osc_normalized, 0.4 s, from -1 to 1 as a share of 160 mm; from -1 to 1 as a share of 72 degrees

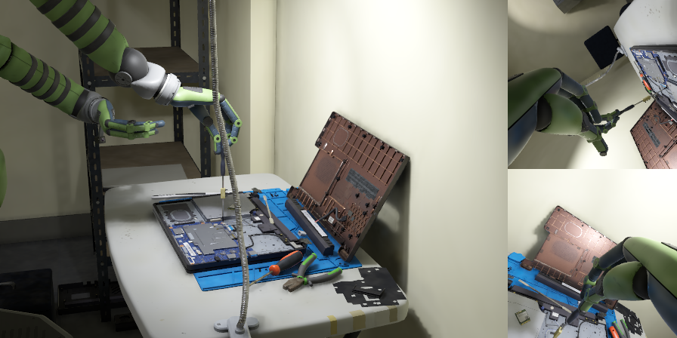R 646 -340 193, 36 -4 -93, 93 -6 36, 1, tips 18 33 147, 24 48 142, 6 50 141. L 532 -168 201, 90 -43 0, 43 90 1, 26, tips 15 -20 147, 23 -62 144, 7 -62 144. Camera 354 -1687 597, 25 92 -31, 97 -26 0

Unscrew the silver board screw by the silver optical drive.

[-0.002, -0.007, 0.000, 0.005, 0.000, 0.147, 1.00, 0.000, 0.000, 0.000, 0.000, 0.000, 0.000, 0.000, 0.000, 0.000, 0.000, 0.000, 0.000, 0.000, 0.000, 0.000, 0.55, 0.000, 0.000, 0.000, 0.000, 0.000, 0.000, 0.000, 0.000, 0.000]
